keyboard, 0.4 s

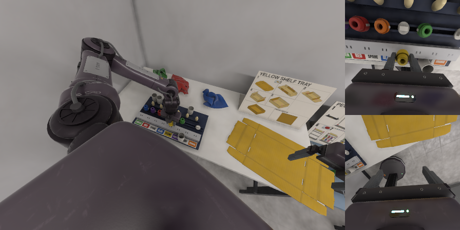R 448 403 50, 0 100 0, 72 0 -69, 110. L -10 654 362, 0 100 0, 92 0 -39, 37. Base. Head 44 57. Camera 1544, 0 84 54, 100 0 0

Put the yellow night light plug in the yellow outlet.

R> d1 L> a3 f10 s1 x9
